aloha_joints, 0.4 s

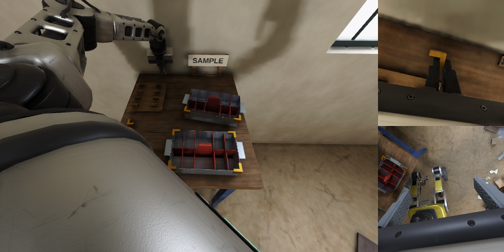R joints 155 42 -115 95 -42 108 -129, 338 -208 459, 0 0 -100, 0 -100 0, 110. L joints 90 66 -114 58 -87 58 -141, 493 589 48, 19 18 -97, 70 -71 0, 7. Torso joints 380. Base. Head 42 54. Camera 94 49 464, 44 40 -81, 67 -74 0
[1.567, 1.146, -1.985, 1.016, -1.519, 1.006, -2.458, 0.07, 2.704, 0.728, -1.999, 1.654, -0.733, 1.891, -2.260, 1.00, 0.380, 0.000, 0.000, 0.000, 0.738, 0.938]

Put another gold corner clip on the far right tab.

[1.681, 1.126, -1.968, 1.273, -1.653, 1.146, -2.176, 0.00, 2.704, 0.728, -1.998, 1.654, -0.733, 1.891, -2.260, 1.00, 0.380, 0.000, 0.000, 0.000, 0.738, 0.937]
